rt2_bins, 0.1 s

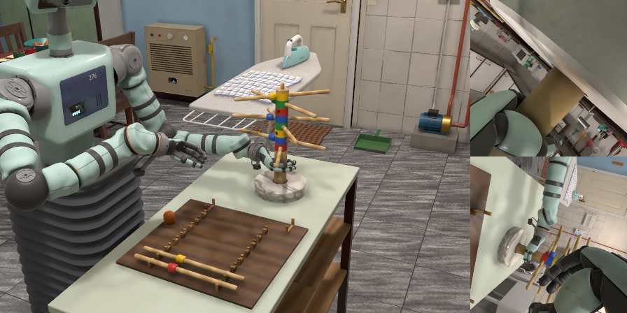R 457 7 1042, 81 27 -52, -30 95 3, 22, tips 12 22 104, 18 57 106, 4 57 105. L 596 342 917, 94 35 0, -35 94 0, 3, tips 13 -35 103, 17 -58 104, 4 -44 104. Base. Camera 1141 -1078 1657, -42 80 -42, 89 46 -2

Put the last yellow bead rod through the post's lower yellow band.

0 129 112 116 127 133 121 187 128 128 128 128 128 128 128 128 128 128 126 128 128 128 114 255 128 125 126 128 130 127 128 130 127 128 128 128
